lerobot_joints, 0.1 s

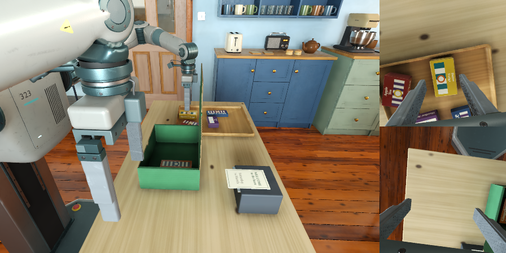R joints 120 56 -94 115 114 -102 60, 491 -309 236, 0 0 -100, 0 100 0, 128. L joints 120 59 -122 108 102 -80 42, 556 383 74, 0 0 -100, 3 100 0, 68. Torso joints 545. Base. Camera 615 -570 497, -4 87 -50, 100 5 1
{"right_j1.pos": 120.2, "right_j2.pos": 56.4, "right_j3.pos": -93.7, "right_j4.pos": 114.6, "right_j5.pos": 114.3, "right_j6.pos": -102.3, "right_j7.pos": 60.3, "right_grip.pos": 100, "left_j1.pos": 119.7, "left_j2.pos": 58.7, "left_j3.pos": -121.9, "left_j4.pos": 108.2, "left_j5.pos": 102.5, "left_j6.pos": -79.8, "left_j7.pos": 42.4, "left_grip.pos": 53, "t1.pos": 544.6, "forward.pos": 0.0, "left.pos": 0.0, "turn_left.pos": 0.0}

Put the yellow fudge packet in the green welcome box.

{"right_j1.pos": 120.2, "right_j2.pos": 56.4, "right_j3.pos": -93.6, "right_j4.pos": 114.6, "right_j5.pos": 114.3, "right_j6.pos": -102.4, "right_j7.pos": 60.3, "right_grip.pos": 100, "left_j1.pos": 118.9, "left_j2.pos": 59.1, "left_j3.pos": -121.9, "left_j4.pos": 108.5, "left_j5.pos": 101.5, "left_j6.pos": -79.3, "left_j7.pos": 42.6, "left_grip.pos": 53, "t1.pos": 544.4, "forward.pos": 0.0, "left.pos": 0.0, "turn_left.pos": 0.0}
